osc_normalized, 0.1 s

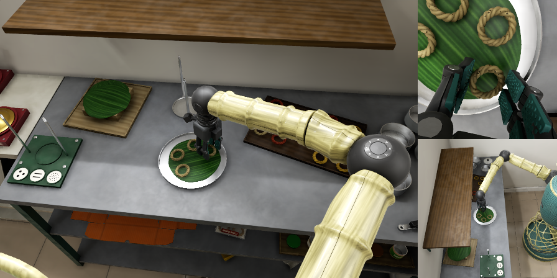R 782 -74 48, 0 0 -100, 80 -60 0, 47. Base. Camera 106 -189 958, 61 10 -78, 12 -99 -4

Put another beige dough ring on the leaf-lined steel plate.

[0.001, -0.001, -0.046, 0.000, 0.000, 0.000, 0.18, 0.000, 0.000, 0.000]
